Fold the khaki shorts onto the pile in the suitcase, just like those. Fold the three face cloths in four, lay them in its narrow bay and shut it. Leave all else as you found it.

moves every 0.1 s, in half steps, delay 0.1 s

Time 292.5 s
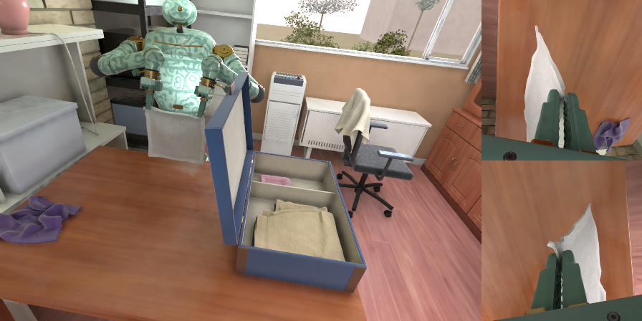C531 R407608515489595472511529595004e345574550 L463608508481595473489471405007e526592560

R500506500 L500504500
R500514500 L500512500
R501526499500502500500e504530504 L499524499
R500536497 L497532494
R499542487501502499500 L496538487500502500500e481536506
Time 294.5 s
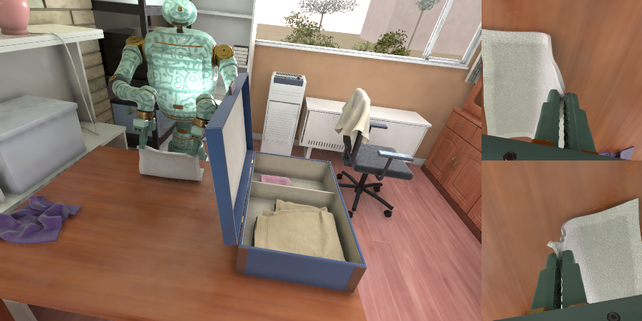C531 R404646488489596476511525596004e361596555 L460644481481596477487474404007e503609557

R499526482496500498500 L498524483
R499516490 L499516490497500500500
R500506497
hold
hold
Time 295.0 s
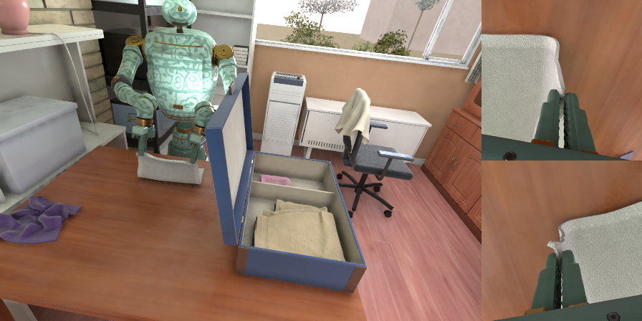C531 R404650486489596474511527596004e363596555 L460648478481595476487473405007e501609557

R500498500500502500500 L500500500
L500500500
hold
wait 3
R500502506 L501500507499498501500
R499506514497498500500 L499504514497498500500
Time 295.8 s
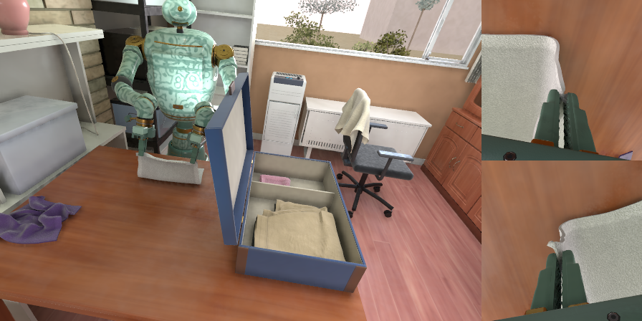C531 R404650486489596475511527596004e363596555 L460649479481595475488472405007e502610557

R501512524494498500500 L499508525494498500500
R500516533493496501500 L499512534493496501500
R500524538490496501500 L501520540490496501500
R503526541490498501500 L501524540490498501500
R503530541490498501500 L501528543490498501500
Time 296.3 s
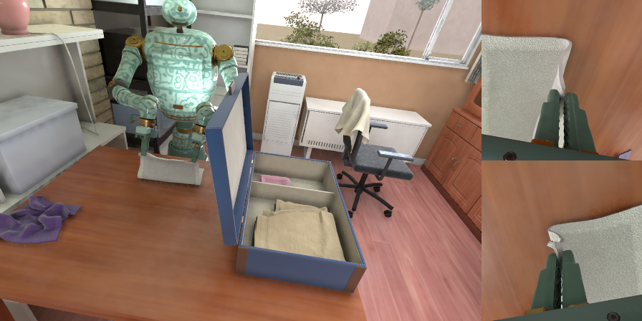C531 R404655494489594467508534594004e355604560 L460653487482593468491466407007e508616566

R501530537490498501500 L501528540490498501500
R500532533490500501500 L504532537490500501500
R502532531490500501500 L503534535490500501500
R502532528490500501500 L503534533490500501500
R502532526490500501500 L502532528491500503500e513522543
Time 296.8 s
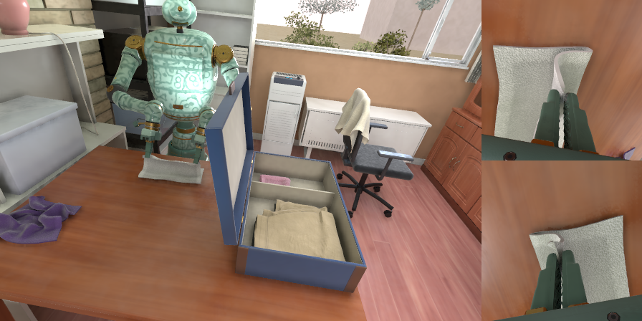C531 R405663502489591460507541591004e351610564 L461661495481590460492458410007e513622575

R499532523490500501500 L503532524491500503500
R501530521492500500500 L502532523493500501500
R501528518493500501500 L502532520494500500500
R502526514494500500500 L502528517494500500500
R500524511 L502524511
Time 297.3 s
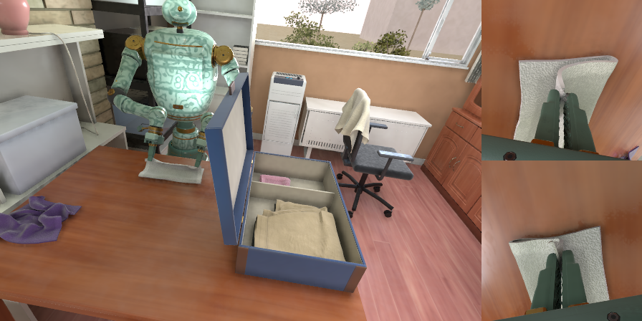C531 R405671507489588453506548588004e349615569 L461669501481587454493452413007e515626585

R500520508497500500500 L501520510497500500500
R498512504 L500514506
R500508503497500500500 L500508503
L499502501499500501500
hold
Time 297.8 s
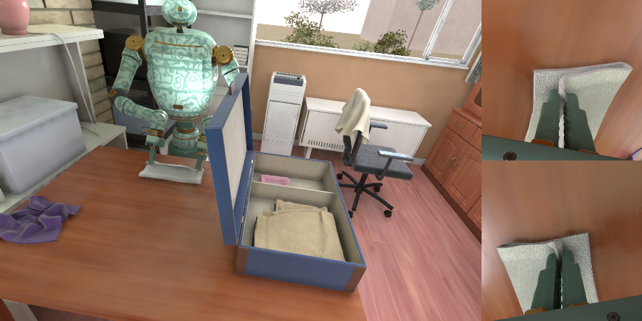C531 R405675509489587451507549587004e348617571 L461674503480586452493450413007e516627588

hold
hold
R500500500500500500510
R500498500500500500503
R501496501500500500504 L501498501500500500511
R501492504 L501492504
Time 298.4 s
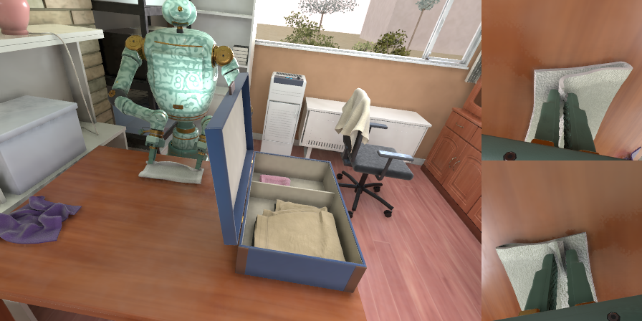C531 R405675509489587452506549587005e348617571 L461674503480586452493450414007e516627588

R503488506500500500516 L501488507500500500513
R505484509 L503484509
R504478510499500501505 L504480510500502500505
R503474506500496503500 L505478512500506497500
R499470499503492506500 L505476512500510494500
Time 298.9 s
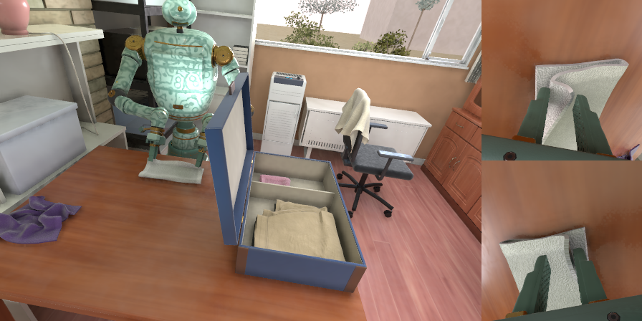C531 R406671511489587451506550587026e348617571 L462670505480586452492450414027e518626589

R493468490503486509500 L504478510500518492500
R489466483502482511504 L503480506499522490504
R487464474504478513500 L503482503500528489500
R484462465505476517503 L501482501499532487500
R482462463505474517500 L503482500498534486500
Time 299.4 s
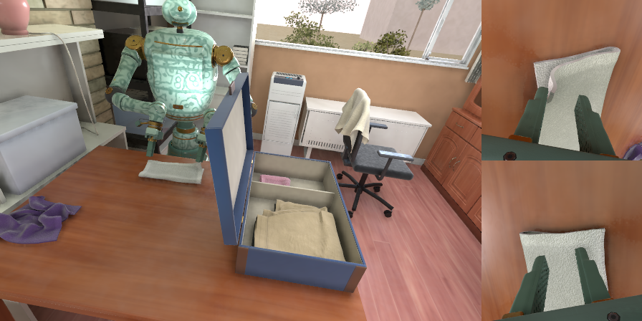C531 R404663507488587452490547588030e346613568 L463665507479587456474451417031e522623587

R482462463505474517500 L501484501499534484504
R480460464505474517500 L501484501501534486500
R480460461505474517504 L501484499501534486500
R480462461504472516500 L501484499501534486500e502488482
R480462461504472516500 L501486499499534484504
